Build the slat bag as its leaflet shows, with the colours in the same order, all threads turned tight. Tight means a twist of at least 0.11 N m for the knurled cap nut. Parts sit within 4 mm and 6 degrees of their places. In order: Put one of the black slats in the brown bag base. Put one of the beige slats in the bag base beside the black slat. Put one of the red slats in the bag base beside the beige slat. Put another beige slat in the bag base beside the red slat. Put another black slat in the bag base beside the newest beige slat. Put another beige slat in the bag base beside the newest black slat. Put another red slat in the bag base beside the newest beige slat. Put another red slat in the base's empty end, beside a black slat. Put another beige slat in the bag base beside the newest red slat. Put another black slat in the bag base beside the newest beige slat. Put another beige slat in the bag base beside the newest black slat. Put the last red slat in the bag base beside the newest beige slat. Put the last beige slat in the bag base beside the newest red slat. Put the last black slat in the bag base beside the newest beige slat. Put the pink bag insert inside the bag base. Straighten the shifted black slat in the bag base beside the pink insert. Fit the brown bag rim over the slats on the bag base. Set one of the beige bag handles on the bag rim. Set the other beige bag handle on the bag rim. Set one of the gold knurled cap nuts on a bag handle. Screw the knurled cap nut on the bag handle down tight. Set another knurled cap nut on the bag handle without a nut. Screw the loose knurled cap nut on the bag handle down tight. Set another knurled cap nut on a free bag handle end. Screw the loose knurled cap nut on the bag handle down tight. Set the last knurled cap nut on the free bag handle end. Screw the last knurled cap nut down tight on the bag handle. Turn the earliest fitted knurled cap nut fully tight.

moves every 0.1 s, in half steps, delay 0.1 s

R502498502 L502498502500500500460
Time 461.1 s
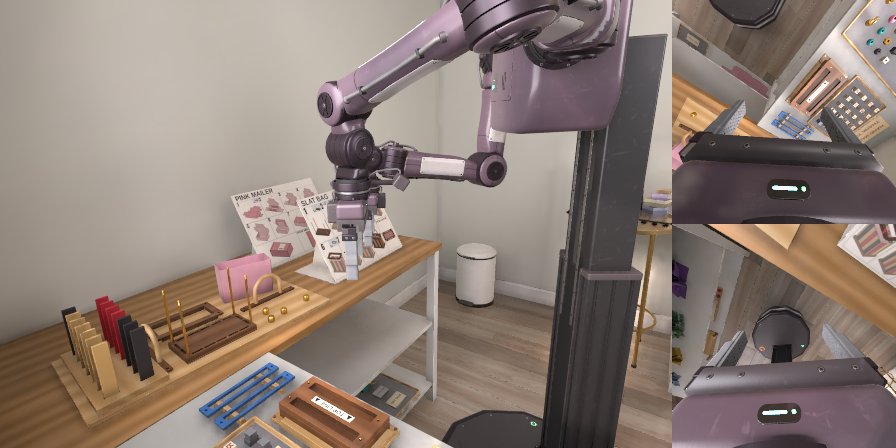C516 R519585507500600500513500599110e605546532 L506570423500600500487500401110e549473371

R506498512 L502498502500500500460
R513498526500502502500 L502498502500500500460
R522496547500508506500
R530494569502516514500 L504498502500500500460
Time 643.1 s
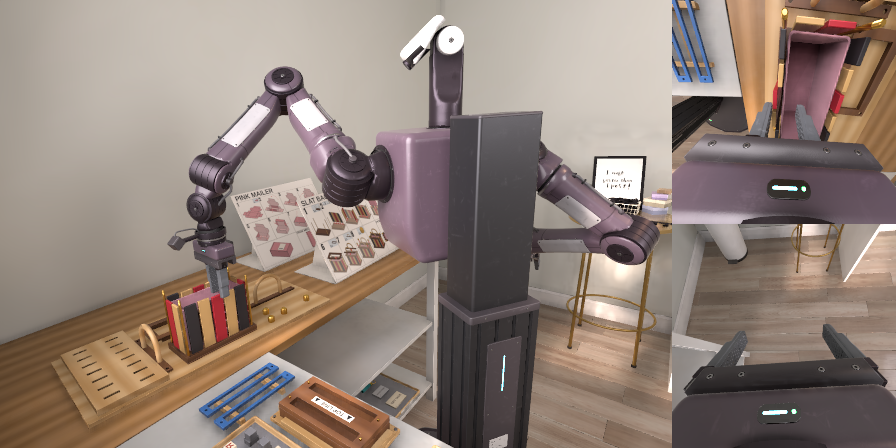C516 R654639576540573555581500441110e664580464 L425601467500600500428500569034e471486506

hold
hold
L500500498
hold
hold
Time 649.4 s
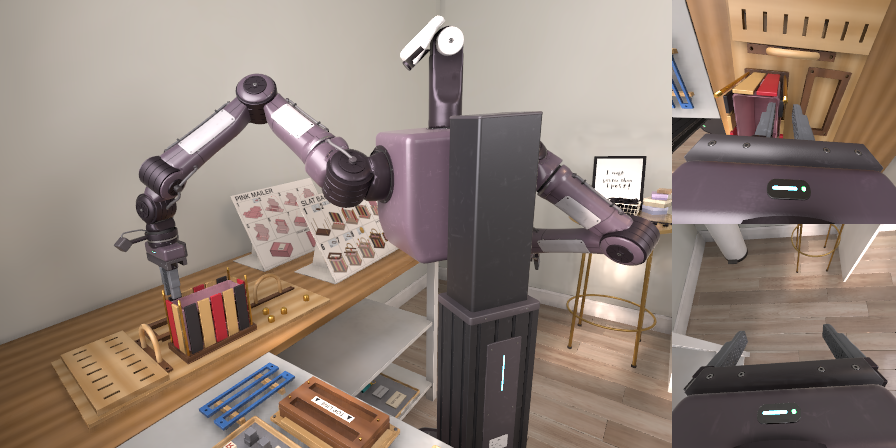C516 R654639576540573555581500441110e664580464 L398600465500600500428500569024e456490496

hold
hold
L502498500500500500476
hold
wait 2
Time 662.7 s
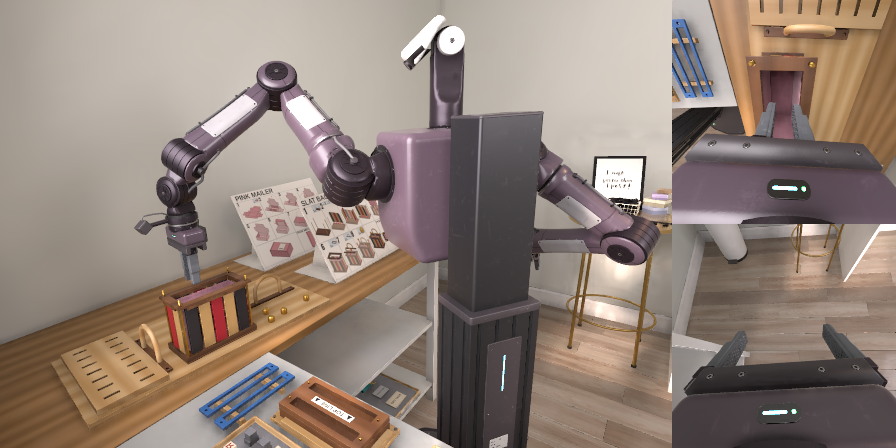C516 R654639576540573555581500441110e664580464 L410591465501600501435500576024e467484500

L460492487504554494500
L460494487504554492500
L461496485504554492500
L461498485502554492500
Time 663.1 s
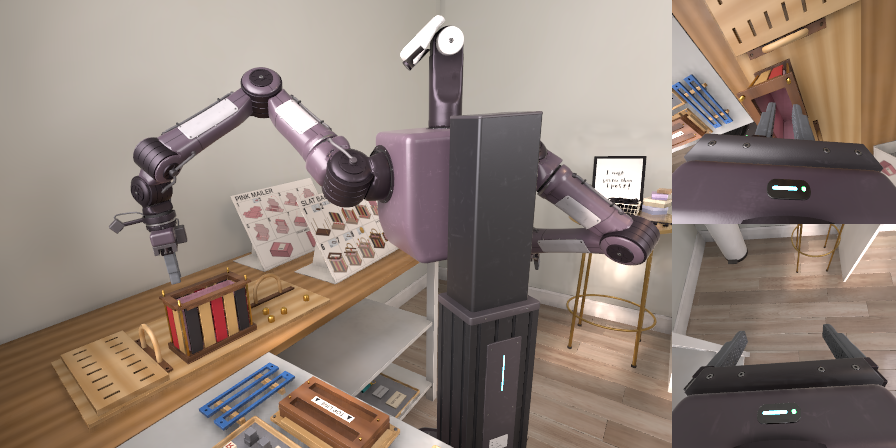C516 R654639576540573555581500441110e664580464 L402589463507600502465500594024e458487495

L459498485502554494500
L459498485502556494500
L461500483500554492500
L461506483498554492500
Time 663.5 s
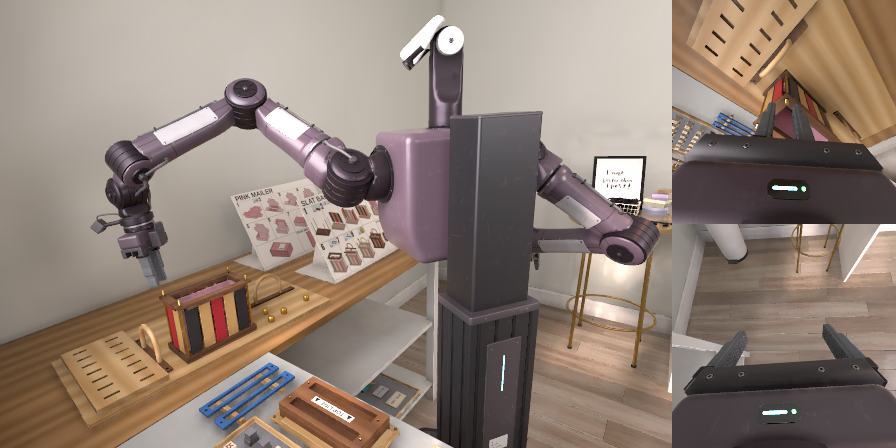C516 R654639576540573555581500441110e664580464 L392589460514599498512500599024e450493490

L463512485498554494500
L468522487498554494500
L474530489498554494500
L484542491496546494500
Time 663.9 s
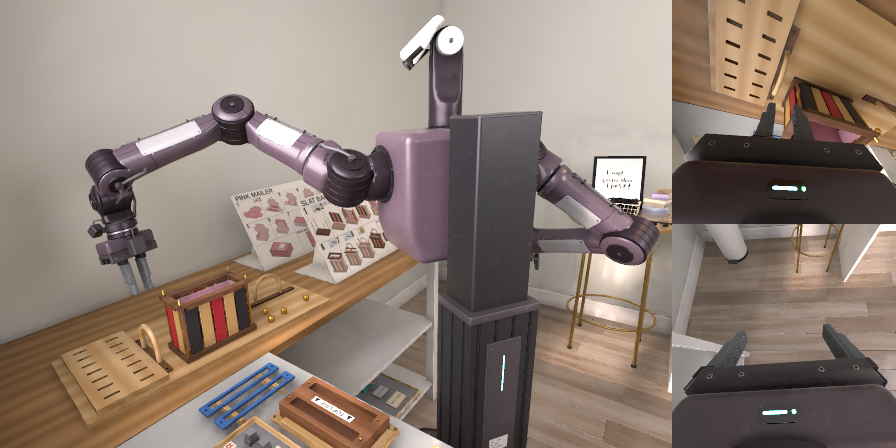C516 R654639576540573555581500441110e664580464 L384593457517598490551500586024e443501486

L492552492496536496500
L498552496498522498500
L502542498
L502528498
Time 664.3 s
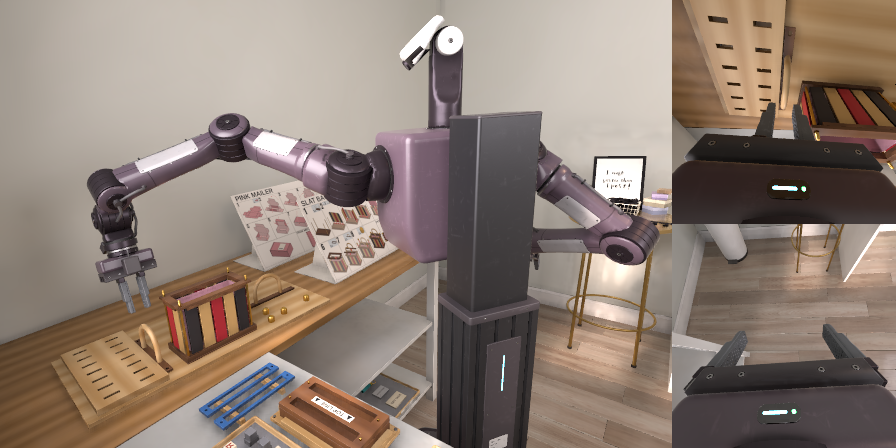C516 R654639576540573555581500441110e663580464 L382604456517597484570500572024e439511488

L502516498
hold
hold
hold
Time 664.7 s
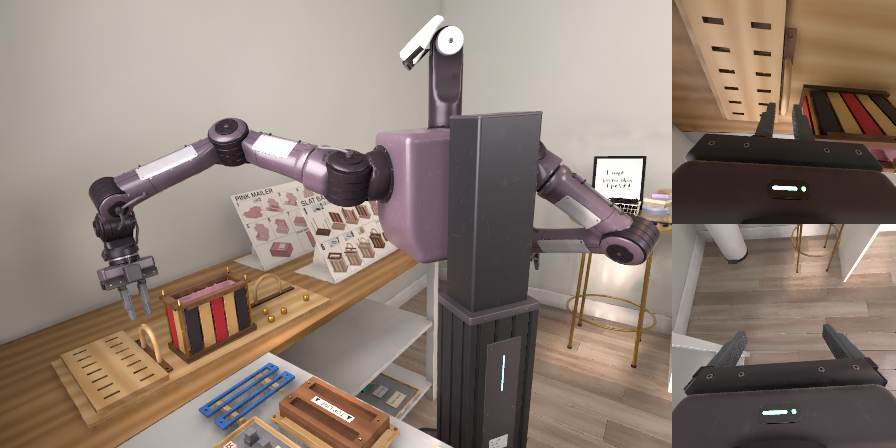C516 R654639576540573555581500441110e663580464 L382608456517597484569500572024e439514489

hold
L504510500
L506524502502502502500
L506534500
L504538500500502500500
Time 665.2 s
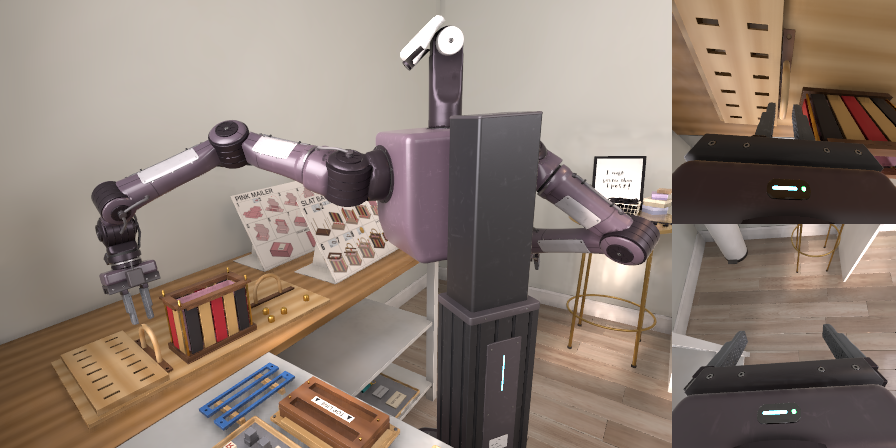C516 R654639576540573555581500441110e664580464 L382611456516597484570500571024e438515489

L502532500
L500520498
L502508498
hold
